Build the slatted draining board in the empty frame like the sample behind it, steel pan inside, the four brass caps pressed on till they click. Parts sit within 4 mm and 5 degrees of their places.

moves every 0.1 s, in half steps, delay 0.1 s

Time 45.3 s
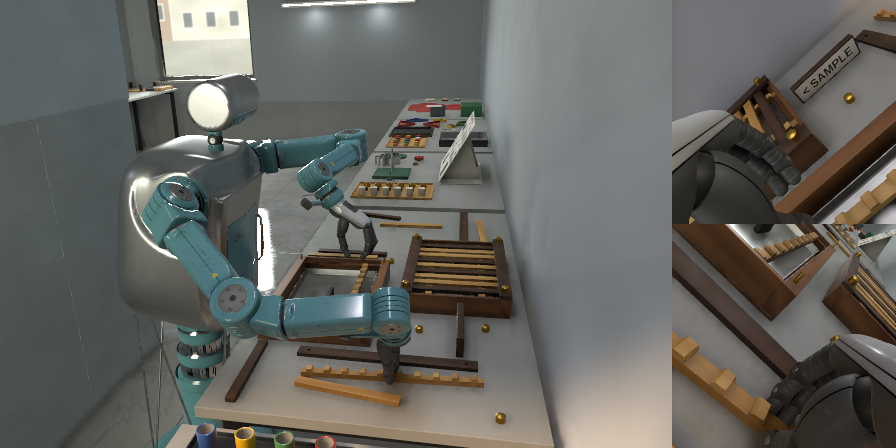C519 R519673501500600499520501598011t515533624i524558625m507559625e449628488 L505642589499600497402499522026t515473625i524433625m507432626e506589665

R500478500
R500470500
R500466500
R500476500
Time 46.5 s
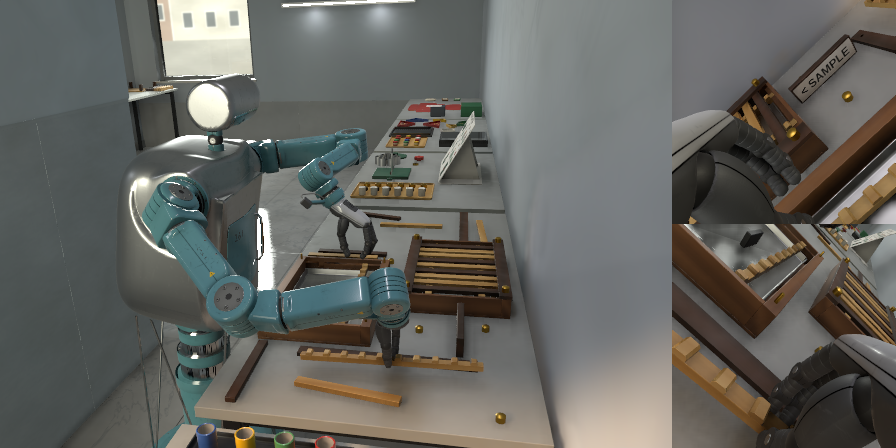C519 R518662506500600499528501596011t515533625i524559626m506559625e446626485 L505642594499600497405500531026t515473625i524433625m507432626e505589672

R491472547502536500500 L499502538502532498500
R489472547502536500500 L499500538500534500500
R489474549502536500500 L499500538500534500500e474496570
R490476549500536500500 L499498538502534498500
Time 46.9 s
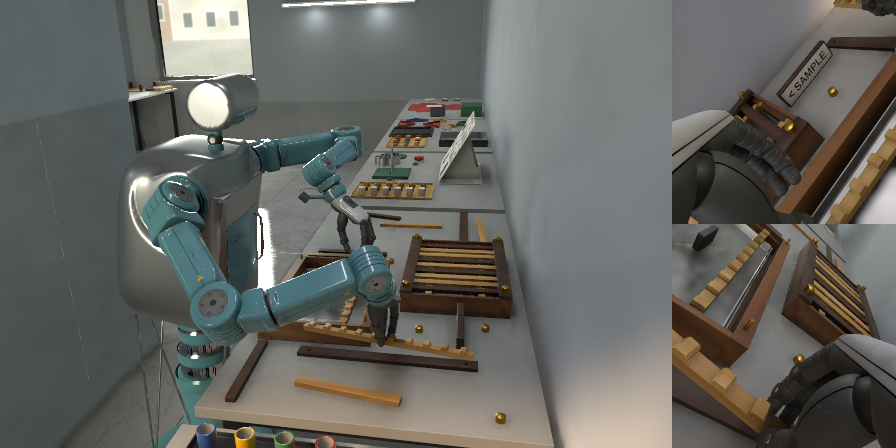C519 R516656516500600500552500585011t515533625i524559626m506559625e439628482 L505642602499600498415500553026t515473625i524433625m507432626e501589688

R490480551500536500500 L499500538502532498500
R488484553502536500500 L497500538500532500500
R487488555502536500500 L499500538500534500500
R490490553502536500500 L499500538502534500500
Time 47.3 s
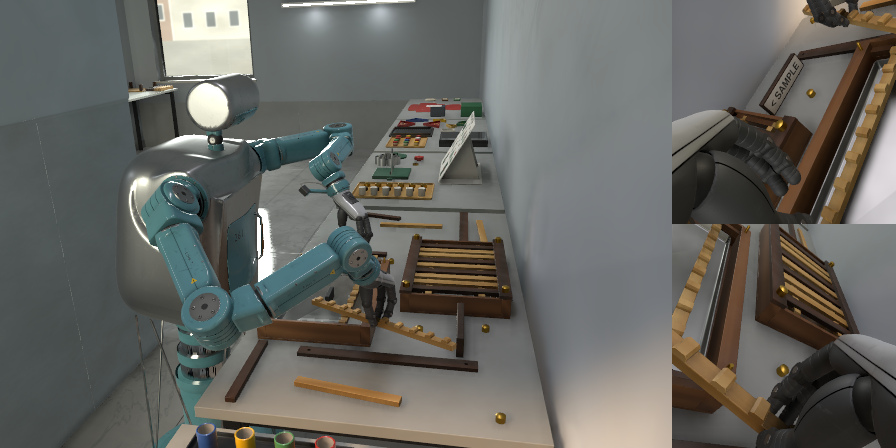C519 R514653526500600500570500571011t515533625i524559626m506559625e437629482 L504642609500600499429501570026t515473625i524433625m507432626e493590702

R489490555502536500500 L499500538502528500500
R487488555500536500500 L499500536500520500500
R487488555500536500500 L499500526500512500500
R489488555502536500500
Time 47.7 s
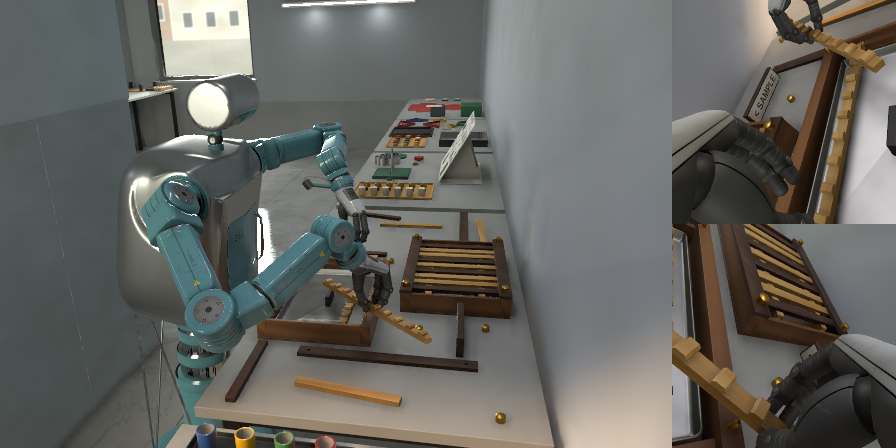C519 R511651538500600500587500550011t515533625i524559626m506559625e440632485 L504642617500600500443500582026t515473625i524433625m507432626e486591711

R490490551502530500500
R491490545500520500500
R494492531
hold
